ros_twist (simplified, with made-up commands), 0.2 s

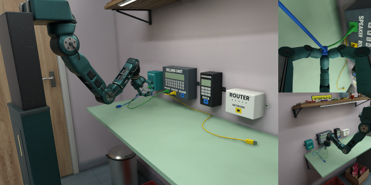R 612 -3 93, 58 -35 -73, 20 -81 55, 6, tips 0 -15 137, 13 8 136, -3 2 132. Base. Camera -344 -996 420, 64 74 -22, 75 -66 -6

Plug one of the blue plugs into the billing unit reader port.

twist: {linear: {x: 0.023, y: -0.118, z: 0.035}, angular: {x: -0.23, y: -0.38, z: 0.59}}
gripper: {position: 0.000}
thumb: {thumb_x: 0.000, thumb_y: 0.010, thumb_z: -0.010}
index: {index_x: -0.010, index_y: -0.010, index_z: -0.015}
middle: {middle_x: 0.014, middle_y: -0.005, middle_z: -0.009}
cmd_vel: {linear: {x: 0.000, y: 0.000}, angular: {z: 0.00}}
